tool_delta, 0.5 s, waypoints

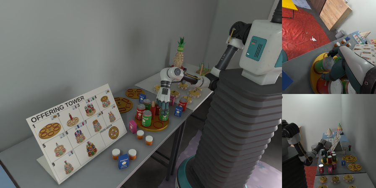R 183 634 908, -1 100 -1, -19 -1 -98, 68, tips 16 4 124, 24 88 126, 7 88 126, -10 40 60, -21 39 54. Base. Camera 721, 3 50 86, 100 -6 0

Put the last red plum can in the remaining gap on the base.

R509488466500500495499t499501500i500500500m500501500r500500505l500500505 B500500500
